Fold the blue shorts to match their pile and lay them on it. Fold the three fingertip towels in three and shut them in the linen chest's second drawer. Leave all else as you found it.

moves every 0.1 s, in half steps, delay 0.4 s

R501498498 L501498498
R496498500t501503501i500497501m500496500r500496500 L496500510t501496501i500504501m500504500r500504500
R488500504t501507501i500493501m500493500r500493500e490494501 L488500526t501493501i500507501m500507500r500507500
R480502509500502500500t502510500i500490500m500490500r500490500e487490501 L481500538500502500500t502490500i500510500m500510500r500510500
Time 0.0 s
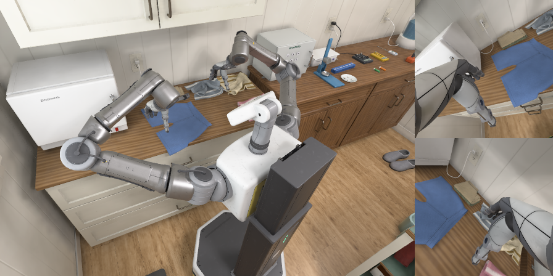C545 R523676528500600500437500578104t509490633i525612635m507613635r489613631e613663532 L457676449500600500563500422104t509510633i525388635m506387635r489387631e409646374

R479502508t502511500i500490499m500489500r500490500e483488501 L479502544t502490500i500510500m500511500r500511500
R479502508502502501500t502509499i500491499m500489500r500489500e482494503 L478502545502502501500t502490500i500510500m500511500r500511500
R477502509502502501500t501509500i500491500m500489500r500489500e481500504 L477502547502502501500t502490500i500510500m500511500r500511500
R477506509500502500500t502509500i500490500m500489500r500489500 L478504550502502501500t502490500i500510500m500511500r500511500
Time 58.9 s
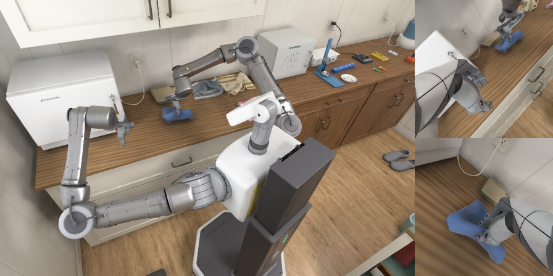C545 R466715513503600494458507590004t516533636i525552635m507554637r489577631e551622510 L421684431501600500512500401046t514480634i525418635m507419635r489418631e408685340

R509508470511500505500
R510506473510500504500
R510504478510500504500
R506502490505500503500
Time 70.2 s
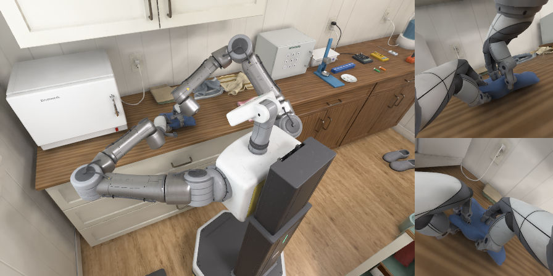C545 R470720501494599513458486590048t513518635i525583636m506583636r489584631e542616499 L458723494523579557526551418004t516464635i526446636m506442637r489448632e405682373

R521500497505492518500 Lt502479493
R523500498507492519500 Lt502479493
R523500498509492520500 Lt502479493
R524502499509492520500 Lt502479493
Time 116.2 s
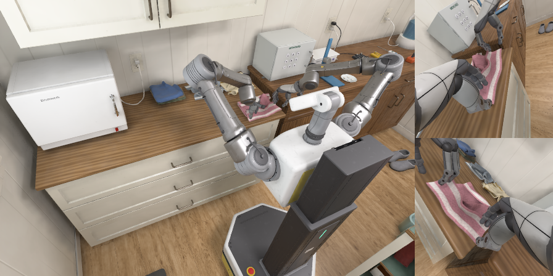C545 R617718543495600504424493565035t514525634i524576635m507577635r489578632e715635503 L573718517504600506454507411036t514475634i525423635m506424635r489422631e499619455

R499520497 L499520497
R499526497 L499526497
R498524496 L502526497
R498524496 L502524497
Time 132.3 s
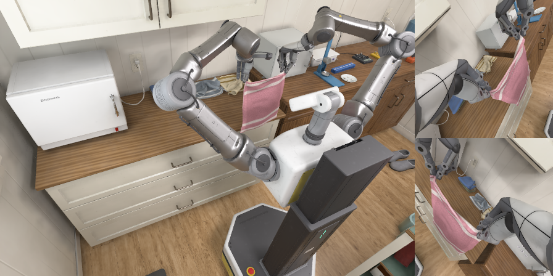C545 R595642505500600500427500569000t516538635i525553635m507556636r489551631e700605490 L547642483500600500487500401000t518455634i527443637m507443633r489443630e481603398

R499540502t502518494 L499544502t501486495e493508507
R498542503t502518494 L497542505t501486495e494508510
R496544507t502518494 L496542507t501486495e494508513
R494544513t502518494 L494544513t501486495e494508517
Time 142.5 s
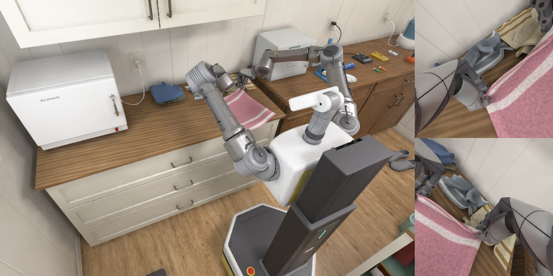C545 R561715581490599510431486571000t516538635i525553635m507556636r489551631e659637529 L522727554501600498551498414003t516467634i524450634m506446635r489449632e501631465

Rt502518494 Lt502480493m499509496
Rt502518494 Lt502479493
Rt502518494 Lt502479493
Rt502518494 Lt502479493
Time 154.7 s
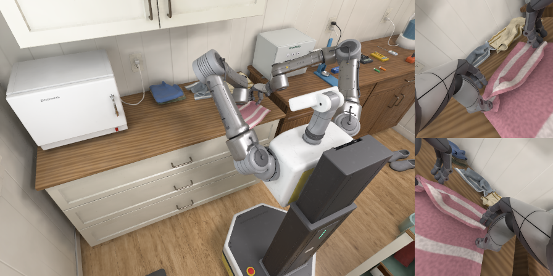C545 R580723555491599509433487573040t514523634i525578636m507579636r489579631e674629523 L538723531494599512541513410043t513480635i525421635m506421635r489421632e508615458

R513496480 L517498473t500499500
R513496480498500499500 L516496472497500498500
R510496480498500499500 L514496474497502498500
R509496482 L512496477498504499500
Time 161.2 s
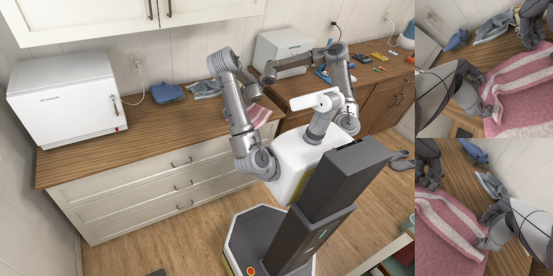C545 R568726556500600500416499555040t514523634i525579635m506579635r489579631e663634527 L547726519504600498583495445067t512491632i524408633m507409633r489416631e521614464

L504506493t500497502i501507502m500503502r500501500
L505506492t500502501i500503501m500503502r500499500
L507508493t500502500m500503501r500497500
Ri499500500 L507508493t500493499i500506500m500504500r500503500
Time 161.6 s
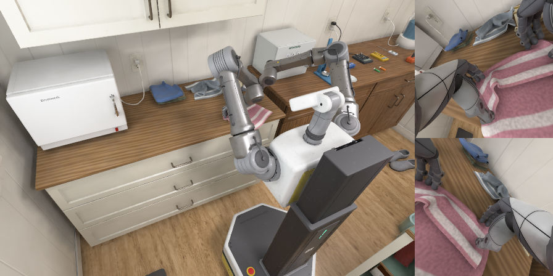C545 R567726556500600500416500555040t514523634i525579635m506579635r489579631e663634527 L548726518503600498583496445080t511496633i524401634m507399634r489406631e522614464

Rm500500501 L507508493t501486499i500510500m500506500
Rt500501501i499499500 L507508493t501483499i500512500m500507500
L507508493t500488499i499511499m500507500r500504500
L508508491t500495500i500509500m500507501r500506500
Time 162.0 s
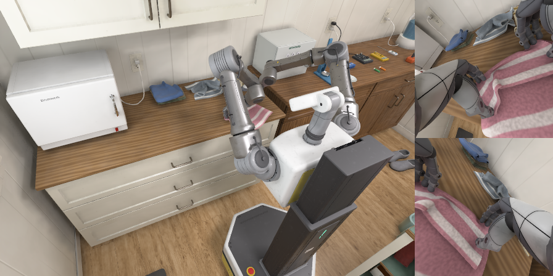C545 R567726556500600500417500555040t514522634i525579635m507578635r489579631e663634527 L549726517503600499584497445071t512491634i525405635m507403635r489407631e523613464

L508506491t499500500i500507500m500506501r500508500
L505506492t499502500m500505501r500507500
Rm500501500 L504508493t499502500m500504500r500505500
Lt499502500r500504500
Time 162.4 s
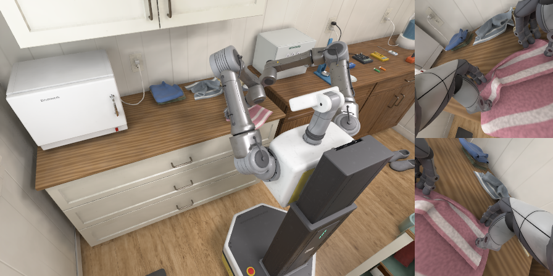C545 R567726556500600500417500555039t514523635i525579635m507578635r489579631e663634527 L550726517503600499584497445048t514476633i525414635m507409634r489413631e524613464

Rt500500499
Ri501500500 Lt499502500
R501508498500500500500 Li500502500m500501501
hold
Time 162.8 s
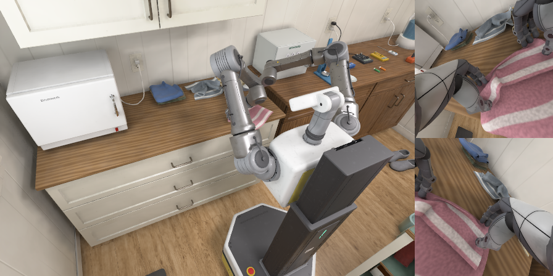C545 R567726556500600500417500555039t514523635i525579635m507578635r489579631e663634527 L551726516503600498583496445047t514478633i525417635m507414634r489419631e524613464

Lt500501500
hold
hold
Ri500500501
hold
Lt500501500i500501500
Ri499500500
Rt500501501m499501501
hold
hold
Ri500500499m500501501
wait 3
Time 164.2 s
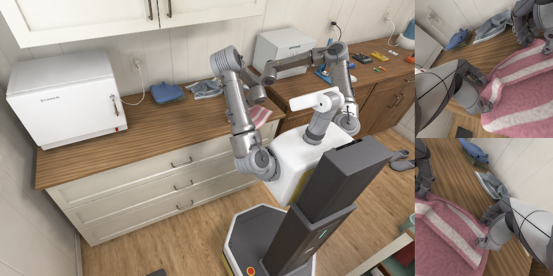C545 R567726556500600500416500555039t514523635i524579635m506579636r489579631e663634527 L551726516503600498583496445050t513481633i525417635m507414635r489421631e524613464

hold
hold
Rt500500499m501501500
Ri501500500
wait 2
Rt500501500r500498500
Rt500505500i499498500m500498500r500495500
Rt500509499i499496500r500495500
Rt500509499m500497500
Rt500506500r500497500
Rt500502500m500498500r500497500
Rt500502500i500498500m500498500r500497500
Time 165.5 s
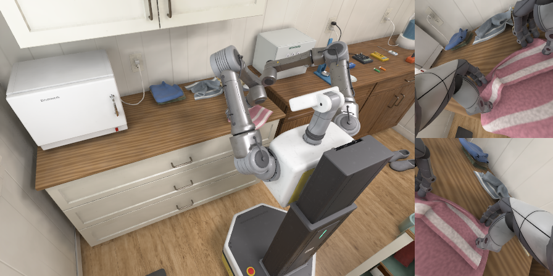C545 R567726556500600500417500555040t514523634i525579635m507579635r489577631e663634527 L551726516503600498583496445050t513481633i525417635m507414635r489421631e524613464

Rt499500500i500499500
R499506502500502500500r500498500 L497506501497502498500
R498506506500506500500 L491506506497506498500
R498506511500508500500t500499500 L487508513499508497500
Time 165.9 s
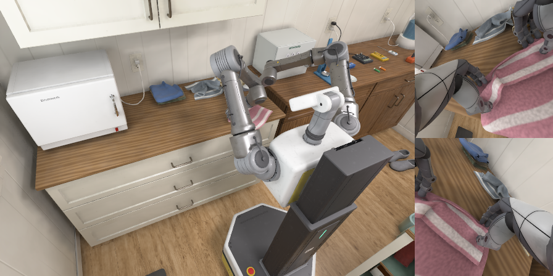C545 R567726556500600500417500555031t515528633i524575635m507575635r489572631e663634527 L551726516503600498583496445050t513481633i525417635m507414635r489421631e524613464

R499506513501508498500 L485506516499508497500
R499506513501510498500i500501500 L482506517498510499500i500498501m500498501r500501500
R499506513500510500500 L481506519498510499500i500498501
R499506513500510500500 L481506519499512497500t500499500
R498506515500512500500 L480506520499512497500i500498500
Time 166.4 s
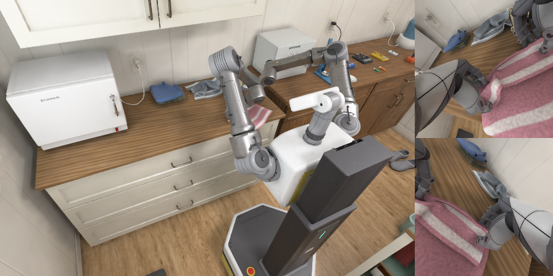C545 R567726557500600500419500558031t515527634i524574635m507573634r489570631e662633527 L550726517504600498581496442046t513481633i525420635m506418634r489422631e522614464

R498504515502512501500 L479506522500512500500r500501500
R498504515502512501500 L480506523500512500500t500498500m500498501
R499504513501512498500 L480506523499512497500
R499504513501514498500 L480506523499512497500e480512502
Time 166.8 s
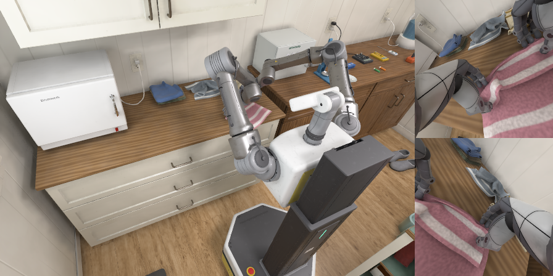C545 R567726560500600500423500564032t515526634i524575635m507573634r489570631e659632527 L547726522504600497577495436045t513481634i524422635m506419634r489422631e518615463

R499506513500514500500 L479504522500512500500
R499504513502512501500 L482506521500514500500
R499504513502512501500t500501500 L480506523498514499500
R499506513500514500500 L480504523498512499500
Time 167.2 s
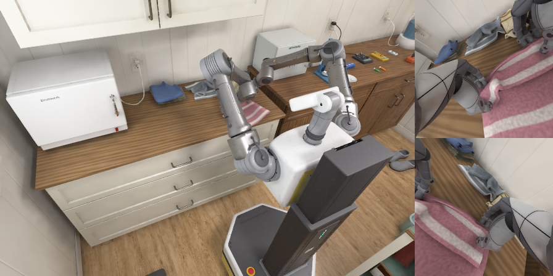C545 R566726563500600500429500570033t514525634i525575635m507573634r489570631e656631527 L543726527503600497571495429043t514480634i524423634m506420634r489423631e514617463

R500504512501514498500 L482506521501512498500
R501504510503512499500 L483506523501514498500
R499506509502512501500e478498498 L483504523498512499500
R498506511500514500500e478498498 L482504521498512499500
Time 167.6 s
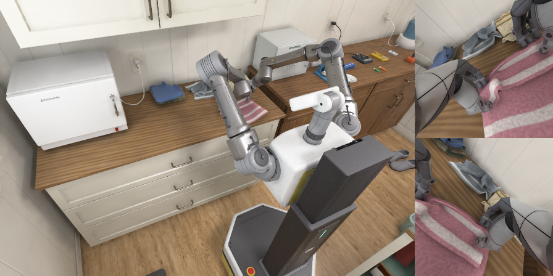C545 R566726566500600500436500577033t514525634i525575635m507573634r489570631e653629526 L539726532503600496563495423042t514480634i524423634m506420634r489424631e510619463

R501504510500512500500e479500499 L483506520500512500500
R500504507500512500500e484502499 L485506519500510500500
R500506507503510499500 L488504516500510500500
R498504506503508499500e492510505 L489504514500510500500
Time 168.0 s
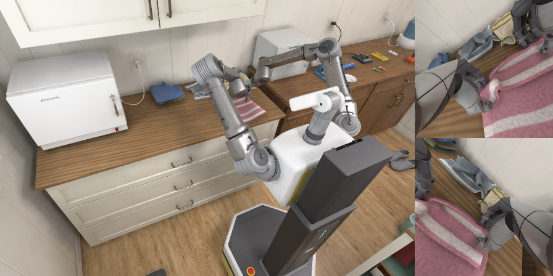C545 R566726568500600500445500584034t514524634i525575635m507573634r489570631e649628525 L535726537503600496555495417042t514480634i524423634m506420634r489424631e505622462

R500504504500506500500 L492506509
hold
hold
R502484501 L498484499
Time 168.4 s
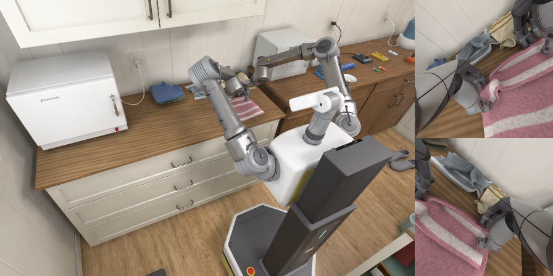C545 R565726569500600500451500587034t514524634i525575635m507573634r489570631e647627525 L533726541502600496549495413042t514480634i524422634m506420634r489424631e503624462

R502464501m500502501r500501500 L498464499t500495500i500500501m500498501
R501454498t500501500i500501500m500502500r500505500 L499454497499500497500t501491499i500504500m500501500
R502452494t500499500m500503500r500507500 L502454494t501488498i500507499m500503499
R507460485502502501500i500501500 L503462488502502501500t499503500i501498500m500501500r500496500
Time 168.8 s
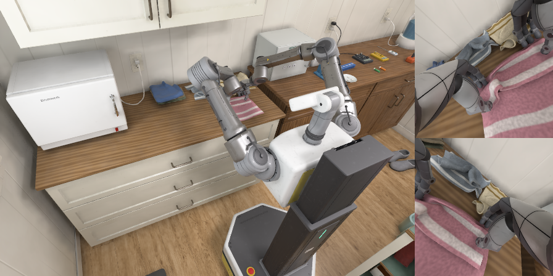C545 R565726570500600499453501588034t514524634i525575635m507573634r489570631e648628525 L532725542502600496547496412043t514480634i524422634m506420634r489423631e502624462

R512470477 L507472481503502502500t499507501e504478486
R520476461502502501500 L510476469505502503500
R530476446504502500500 L514478459505504503500
R535480437503504499500e520462472 L518480450503504502500
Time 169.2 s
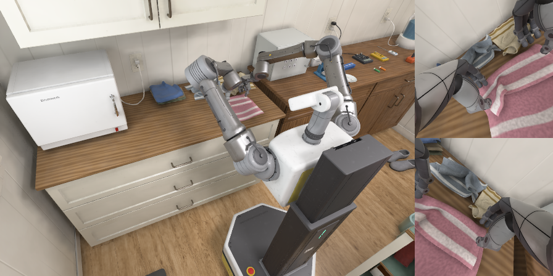C545 R566717570500600500454500589035t514525634i525576635m507576635r489575631e651623523 L532716542503600496546495412032t515470632i524426634m506420634r489423631e501620458

R536486433502504501500e519466474 L519486448503502502500
R534494436e524480485 L517494451503502502500
R531500444503502499500e530500498 L516500456503502502500
R529506447 L514504459503502502500
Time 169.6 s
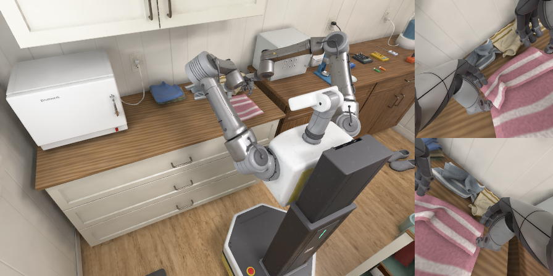C545 R571711561499600502455497589036t514525634i525576635m507577635r489577631e656615517 L534711535500600500544499410043t514478634i525420635m506419635r489420631e502613452

R528508449500502500500 L513508461503502502500
R524510451502502501500 L513512461503500502500
R522514455 L514514464503500502500
R521516459 L513516468e513496506
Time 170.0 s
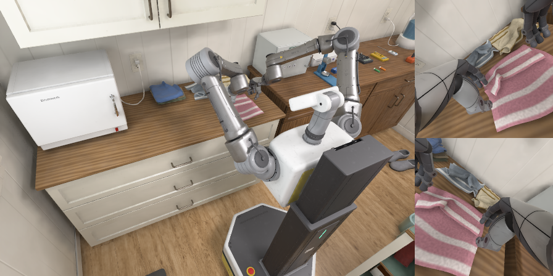C545 R577710549498600504457495590036t514525634i525576635m507577635r489577631e662612515 L538710526499600503543503410043t514479634i525420635m506419635r489420631e503609449

R520516465501500498500 L510516473502502501500
R511510479 L505510484
R503502492500500500500 L502502494
hold
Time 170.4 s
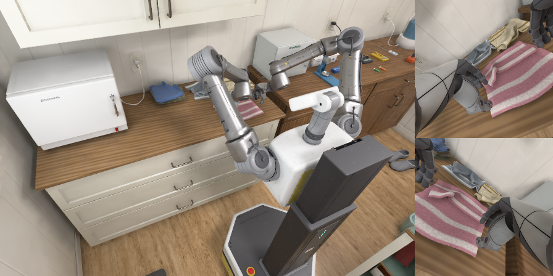C545 R583713538497600506458494591036t514525634i525576635m507577635r489577631e665611513 L541713517498600506542506410043t514479634i525420635m506419635r489420631e505606448

hold
R499508497 L500508496t500498500i500501500m500501500r500502500
R500520496 L502518494t500497500i500503500m500504500r500503500
R499526497 L502526494t500495500i499502500m500501500
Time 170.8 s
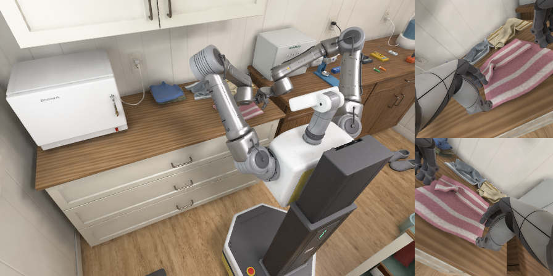C545 R586715534497600506458493591036t514525634i525576635m507577635r489577631e665612513 L542715515497600507541507409043t514479634i525420635m506419635r489420631e506606448

R499528497 L502530494t500499500i499500500r500501500
R499530497e477514514 L502530494t500501500i500499500m500499500
R499528497 L503528495t500495499i500503500m500502500
R499526494 L503526492t500500501i500501500m500501500
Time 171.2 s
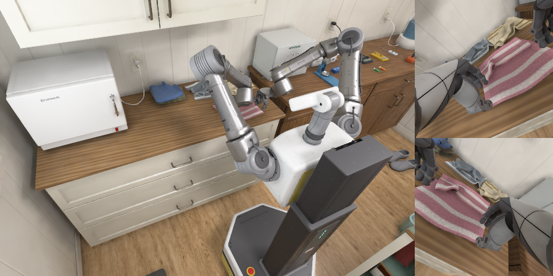C545 R586718534497600506458493591036t514525634i525576635m507577635r489577631e664614515 L542718514497600506541507409039t514477634i525422635m506421635r489422631e506608450

R500522496 L502522494t500499500m500499500
R501512498 L500512496t500502500m500501500
Lt500501500
L501504498i500501500
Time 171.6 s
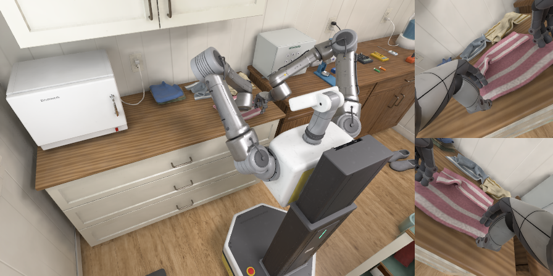C545 R585725534497600506458493591036t514525634i525576635m507577635r489577631e660617518 L543725514498600506541507409035t515474634i525423635m506422635r489422631e507612455

Rt500499501m499500501 Lt499503501m500502501
Rt500500501m500499501r500498500 Lt500502501m500501501r500501500
Rt501504500i500496500m500496500r500495500 Lt500498500i500504500m500504500r500505500
Rt501504500m500495500 L501506498t500497500m500506499
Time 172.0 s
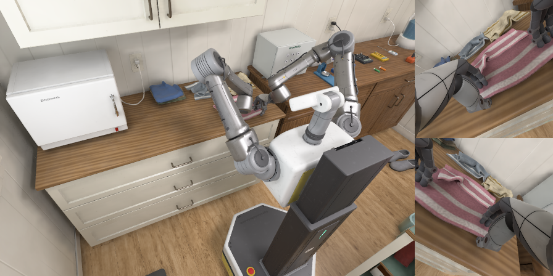C545 R585727534497600506458493591036t514525634i525576635m507577635r489577631e659618519 L543727513497600506541507409035t515473633i524423635m506423635r489422631e507613456

Rt501505500m500494500r500495500 Li500504500r500505500
Ri500496500m500495500r500495500 Li500504500m500505500r500505500
Rt501505500m500495500r500495500 Lt500497500i500504500m500504500r500505500
Rt501506500i500496500m500494500r500495500 Li500504500m500504500r500505500
Ri500496500m500495500r500495500 Lt501496500i500504500m500504500r500505500
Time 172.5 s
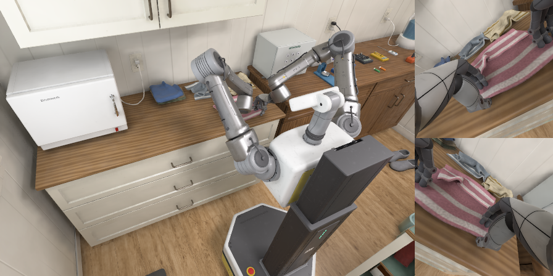C545 R585726534497600506458494591032t514526634i525574635m507574635r489573631e659618519 L543727513497600506541507409031t515473634i524426635m506426635r489426631e507613456

R500506500t501507500m500494500r500495500 Li500504500m500504500r500505500
Rt501507500i500496501m500494500r500495500 Lt501495500i500505500m500504500r500505500
Rt501507499i500496500m500494499r500495500 Lt501495500i500505500m500504500r500505500
Rt501509499i500495500m500494499r500495500 Lt501495500i500505500m500504500r500505500
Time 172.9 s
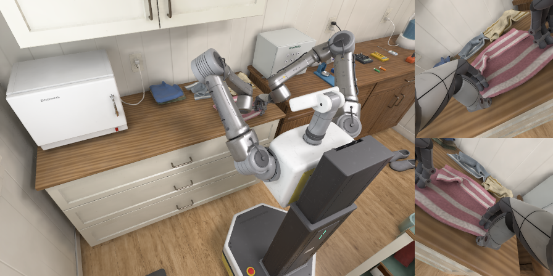C545 R585726534497600506458494591024t515528635i525569635m507567636r489566631e659618519 L543727513498600506541507409025t515472634i525431635m506431635r489433631e507613456

Rt501508500i500494500m500494500r500495500 Lt501494500i500505500m500504500r500505500
Rt501506500r500495500 Lt501493500i500505500m500504500r500505500
Rt501507500i500494500m500495500r500495500 Lt501492500i500506500m500504501r500505500
Rt501509499i500494500m500494500r500495500 Lt501492499i500506499m500504500r500505500
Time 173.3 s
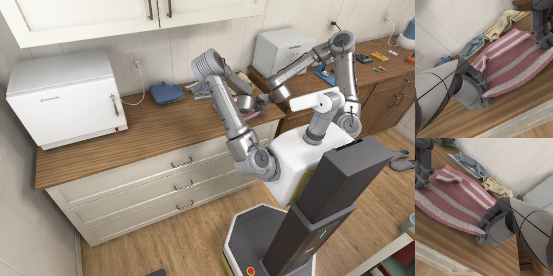C545 R585726533497600506458494591016t515532635i524565636m507562636r489561631e659618519 L543726513498600506541507409019t515471634i525435635m506436635r489438631e507613456

Ri500494499 Lt502491499i500506499m500505500r500504500
Rt502510499i500494499m500499500 Lt501492499i500505499m500505500
Rt502511497m499497498 L498506499m500505500
Rt502517495i499493498m499495498 Lt501492499i500504499m500505500
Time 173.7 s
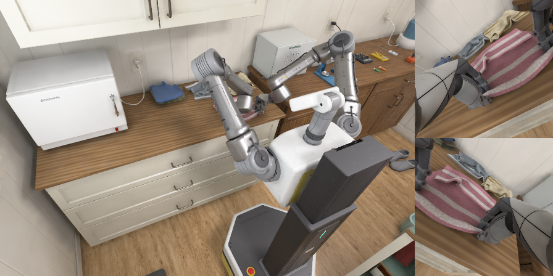C545 R585726534497600506458493591005t516537635i525559636m507556636r489555632e659618519 L543726513498600506541507409011t515468635i525441636m506440635r489444631e507613456

Rt503521493i497490496m499492497 Lt501493498i499502499m500501499
Rt503520493 Lt502487497i499505499m500503499
Rt503520493 Lt502482495i498507498m500504498
Rt502520493 Lt502481494i498508497m500505498
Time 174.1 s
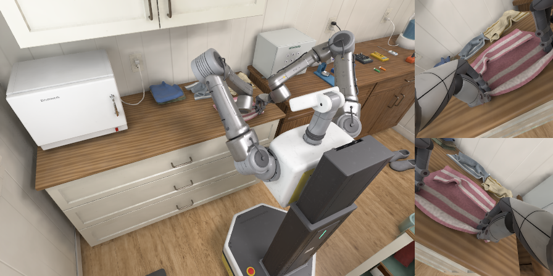C545 R585726534497600506458493591001t516538636i525555636m507555636r489551632e659617519 L543726513498600507541507409003t516464635i525445635m506445636r489448631e507613456

Rt502520494 Lt502481494i498508497
Rt502520494 Lt502481494i498508497m499505498
Rt502520494 Lt502480494m499505498
Rt502520493 Lt502480494
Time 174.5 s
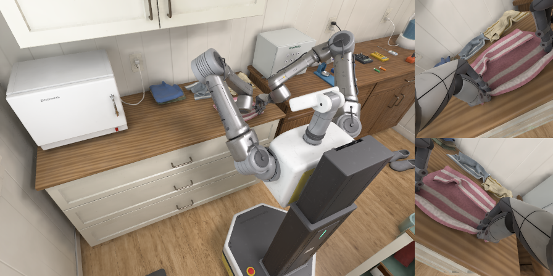C545 R585726534497600506458493590000t516538636i525554636m507554636r489551632e659618519 L543726513497600507541507409001t516463636i525446636m507445636r489448631e507613456

Rt502520493 Lt502481494
Rt502520493 Lt502481494
Rt502520494 Lt502481494
Rt502520494 Lt502481494
Rt502520494 Lt502481494
Rt502520493 Lt502481494
Rt502520493 Lt502481494
Rt502520493 Lt502481494
Rt502520493 Lt502481494
Rt502520493 Lt502481494
Rt502520494 Lt502481494
Rt502520494 Lt502481494
Rt502520494 Lt502481494
Rt502520493 Lt502481494
Rt502520493 Lt502481494
R500504500t502520493 L499504497t502481494
R501488498t502520493 L499490497t502481494e506490494
R501470498502500501500t502520494 L498472499502500501500t502481494
R502456497t502520494 L499456497t502481494
R502448494503500502500t502520494 L499448494503500502500t502481494
R500446493506502502500t502520494 L499446494505500503500t502481494
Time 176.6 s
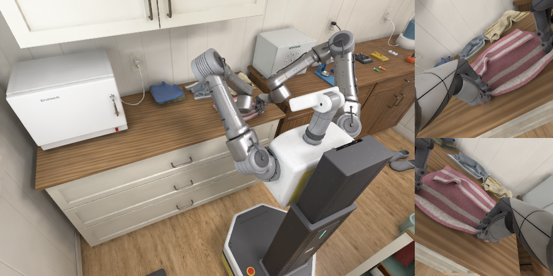C545 R585726534497600506458493590000t516539636i525555636m506554636r489551632e659618519 L543726513497600507541507409000t516463636i525447635m506446636r489448631e507613455

R498444492506502502500t502520494e513472475 L499444494506500502500t502481494
R496442491507500504500t502519494e516470472 L496442491508500503500t502481494
R496442488510500504500t502519493 L496440488508500505500t502481494
R496440483510500504500t502519493 L497440486508500505500t502481494
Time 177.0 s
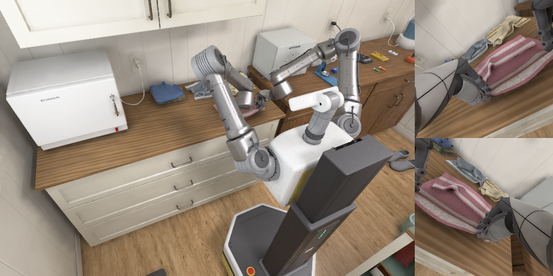C545 R585717534496600508458491590000t516539636i525555636m507555637r489551632e664612513 L542717513496600508541509409000t516463636i525447635m506446636r489448631e507606448

R497438482510500504500t502519493 L495438485510500504500t502481494e500470455
R497436482510500504500t502520494 L496438483510500504500t502481494e502470452
R498436480510500504500t502520494 L497436482508500505500t502481494
R500436481511500505500t502520494 L499436483510500506500t502481494
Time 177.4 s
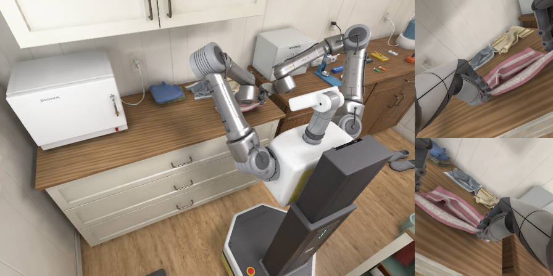C545 R585706532494599514459485590000t517539636i525555636m507555637r489551632e667606508 L542706512494599514541515410000t516463636i525447635m506446636r489448631e507600441

R502436482511500505500t502519493e523480467 L502436482511500505500t502481494
R505436482511500505500t502519493e524480466 L505436482513500506500t502481494
R507436478513500506500t502519493e528482468 L507436478515500507500t502481494m500506497e495488459
R511436476515500507500t502519494e529486469 L511436476513500506500t502481494e484496466
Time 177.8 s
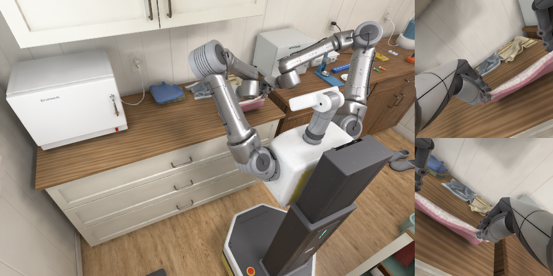C545 R584690528490597522460476588000t517539636i525555636m507555637r489551632e673600500 L541690509490597522540524412000t516463636i525446636m506445636r489448631e506592427

R511438476513500506500t502520494e533496478 L512440474513500506500t502481494e488496466
R511440476513500506500t502520494e535506489 L512442474513500506500t502481494e488500471
R514442474513500506500t502519494e532506487 L513442475513500506500t502481494e484502473
R512444474513500506500t502519493e530508493 L513442475513500506500t502481494e481506481
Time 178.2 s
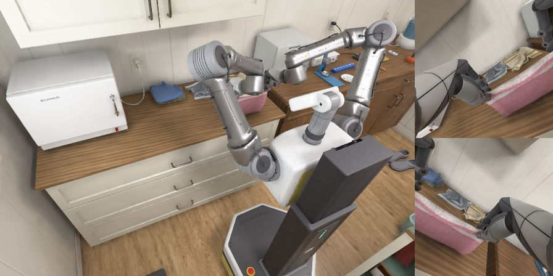C545 R585677525486594530461467586000t517539636i525555636m507555637r489551632e678596494 L542677505486594530539533414000t516462636i526446636m506445636r489448631e506589419

R512446474511500505500t502519493e527510496 L512446474512500508500t502481494e483506482
R512450474510500504500t502519494e524510496 L511450476510500506500t502481494e486504481
R512450474510500504500t502519494e520510498 L512450474510500504500t502481494e486506484
R511454476510500504500t502519494e515510502 L512454474510500504500t502482494e483508489
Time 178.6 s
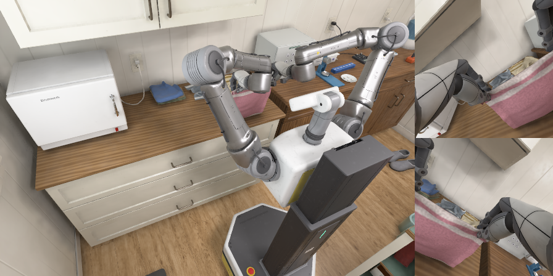C545 R588662520481590540463456582000t517540636i525556636m507555637r489551632e688597489 L544662500482590541537544418000t516462635i526446636m507445636r489448631e501589410

R511458476510500504500t502519494e512510503 L511458476508500503500t502482494e487508494
R510462478508500503500t502519494e511506498 L510462478507500504500t502482494e492504490
R508466479507500504500t502519494e509504496 L508466479507500504500t502482494e495502492
R505478484t502519494e504504500 L507478485t502482494e497502498
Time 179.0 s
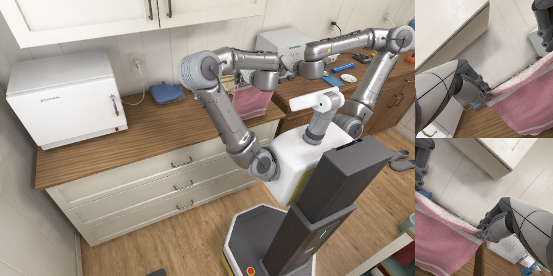C545 R590652515479586546464449578000t517539636i525556636m507555637r489551632e692598488 L546652496479586547536551422000t516462635i526446636m507445636r489448631e499590406

Rt502519494 L502492494t502482494
Rt502519494 Lt502482494
Rt502519494 Lt502482494
Rt502519494 Lt502482494
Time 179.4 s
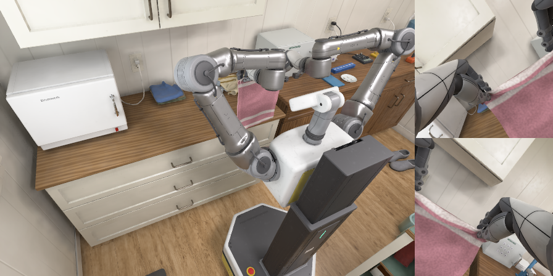C545 R592643510476582552466443575000t517540636i525556636m507555637r489551632e695600487 L549643491476582552534557425000t516462635i526446636m507445636r489448631e497591404

Rt502519494 Lt502482494
Rt502519494 Lt502482494
Rt502519494 Lt502482494
Rt502519494 Lt502482494
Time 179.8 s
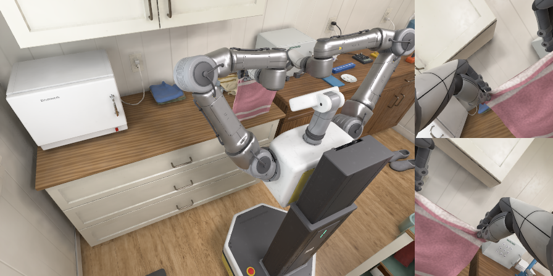C545 R592643511476582552466443575000t517540636i525556636m507555637r489551632e695600488 L548643491476582552534557425000t516462635i526446636m507445636r489448631e497591404

Rt502519494 Lt502482494
Rt502519494 Lt502482494
Rt502519494i498489496 Lt502482494
Rt502519494 Lt502482494
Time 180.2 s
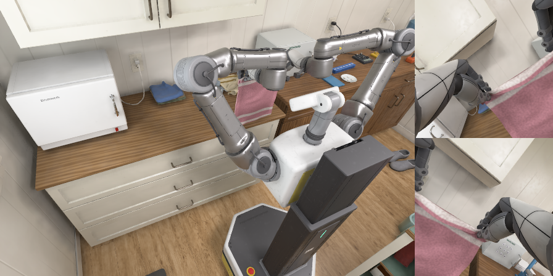C545 R592643510476582552466443575000t517540636i525556636m507555637r489551632e695600488 L549643491476582552534557425000t516462635i526446636m507445636r489448631e497591404

Rt502519494 Lt502482494
Rt502519494 Lt502482494
Rt502519494 Lt502482494
Rt502519494 Lt502482494
